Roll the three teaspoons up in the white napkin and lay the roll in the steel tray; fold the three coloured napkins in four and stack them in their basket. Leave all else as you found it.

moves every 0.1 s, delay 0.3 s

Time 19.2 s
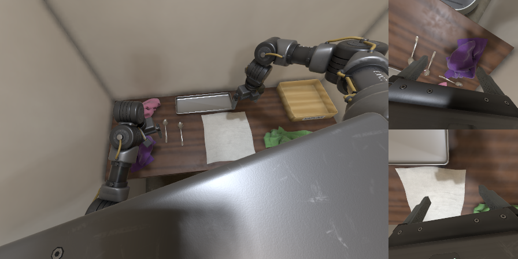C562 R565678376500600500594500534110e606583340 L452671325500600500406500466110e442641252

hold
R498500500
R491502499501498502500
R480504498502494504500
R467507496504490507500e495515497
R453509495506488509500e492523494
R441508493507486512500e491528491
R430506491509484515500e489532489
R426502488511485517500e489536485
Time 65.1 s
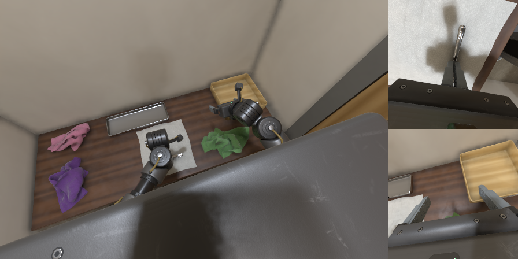C562 R535665367476570568594500533110e592642268 L469705315500600500529500404004e450643244

L500500500500500500500
hold
hold
hold
hold
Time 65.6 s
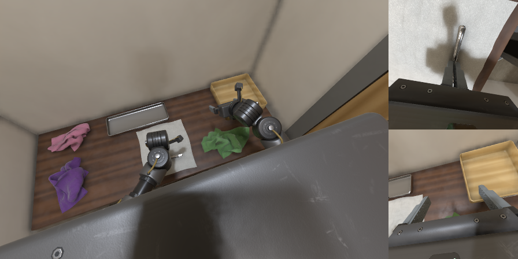C562 R535665367476570568594500533110e592642269 L469705315500600500529500404004e450643243

hold
hold
L499500500500501500518
hold
hold
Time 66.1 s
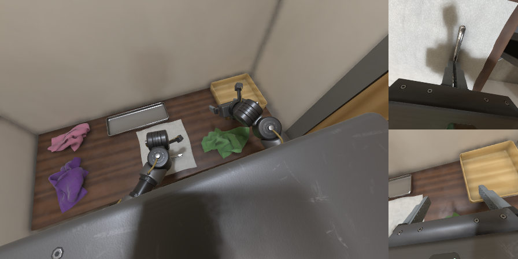C562 R535665367476570568594500533110e592642269 L469705315500600500529500404004e450643243

hold
hold
hold
R496501497499497498460 L500495500500500500510
R492502493498493496460 L500490499
R487502488497489494460 L500485500
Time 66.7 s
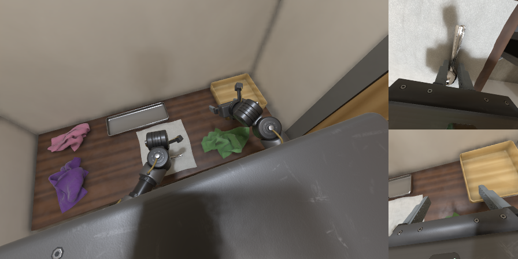C562 R535665367476570568594500533110e592642269 L469705315500600500528500404022e449643243

R485504484496486493460 L500484499
R484505483496485492460 L499487499500499499500
R484506483496484492462 L499493499
R485507482496484492500 L499497499
R486507483495484492500 L499498498
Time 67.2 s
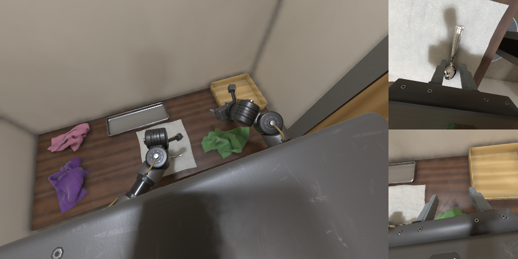C562 R529666361472576559586493551070e592641274 L469699315500600500529500404032e446643244

R486507483495484491500e496492539 L498499497
R487507484495484491500e502487544 L497499497
R488508483495484491500e509481548 L496500496
R489508483495484491500e514473554 L496499495500499500500
R490509483495484491500e514468556 L496499494
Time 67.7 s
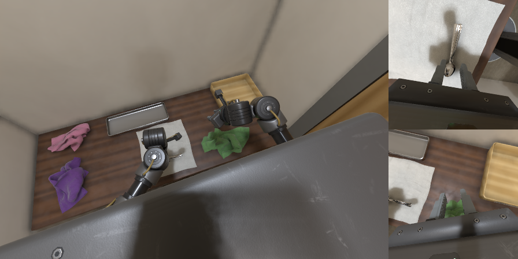C562 R522669352469583545567485573032e590638290 L468698314501600500529500404032e445644243

R491509483495485491500e507467553 L495499494
R490509482495484491500e499469548 L494500493
R490509482495484492500e493472542 L494500494
R491509482495484492500e487476536 L494500493
R491510482495484491500e482479532 L494499493
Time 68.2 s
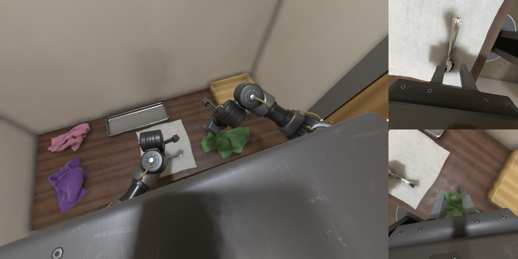C562 R516673344472591531542483589032e594624315 L465697311501600500530500405032e442644240

R490510483495485491500e478482528 L493499492
R490510482495485492500e476484524 L493500492500499501500
R490510482495484492500e474487520 L493500491
R490511481496484491500e471489517 L493499491
R490512481496485491500e469491514 L492500491
